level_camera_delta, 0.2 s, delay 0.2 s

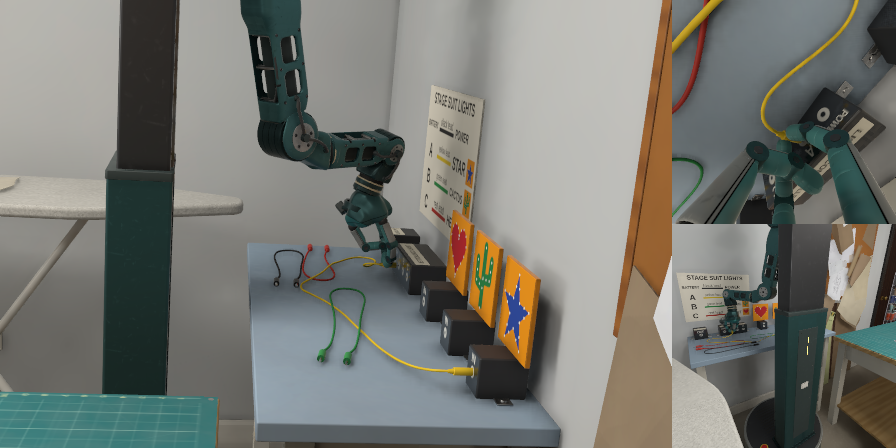R 133 453 1781, 36 93 5, 93 -36 12, 18, tips 0 29 104, 10 6 150, -10 6 150. Base. Camera 491, 2 21 98, 100 -7 0

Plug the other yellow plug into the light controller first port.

R500500500500500500515t500501502i510505500m490505500 B500500500
